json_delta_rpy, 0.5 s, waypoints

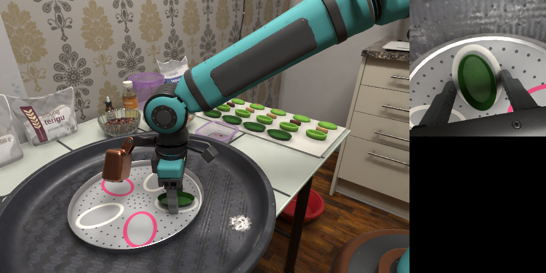R 659 274 22, 0 0 -100, -44 90 0, 64. Camera 343 678 449, 45 -76 -46, -87 -50 -2

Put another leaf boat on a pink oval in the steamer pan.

{"arm": {"position": {"x": -1.2, "y": -2.7, "z": 26.1}, "rotation": {"roll": -0.1, "pitch": 0.1, "yaw": -0.5}}}
